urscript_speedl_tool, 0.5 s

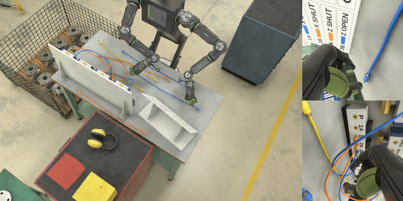R -95 1647 1155, -64 66 39, -52 -1 -85, 17, tips 15 24 124, 16 70 126, 6 44 74, -10 40 66, -22 39 60. L 380 1699 905, 63 67 -40, 54 0 84, 18, tips 15 -24 125, 15 -70 125, 7 -43 74, -10 -40 66, -21 -39 59. Base. Camera 2550, 3 88 48, 100 -3 0

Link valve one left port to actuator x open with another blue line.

speedl(in_tool([-0.003, 0.000, 0.004, 0.00, 0.00, 0.00]), a=5) # right
rq_move(209) # right
set_thumb([0.000, 0.000, 0.000]) # right
set_index([0.000, 0.000, 0.000]) # right
set_middle([0.000, 0.000, 0.000]) # right
set_ring([0.000, 0.000, 0.000]) # right
set_little([0.000, 0.000, 0.000]) # right
speedl(in_tool([0.001, 0.000, -0.006, 0.00, 0.00, 0.00]), a=5) # left
rq_move(208) # left
set_thumb([0.000, 0.000, 0.000]) # left
set_index([0.000, 0.000, 0.000]) # left
set_middle([0.000, 0.000, 0.000]) # left
set_ring([0.000, 0.000, 0.000]) # left
set_little([0.000, 0.000, 0.000]) # left
set_base([0.002, 0.087, 0.001])
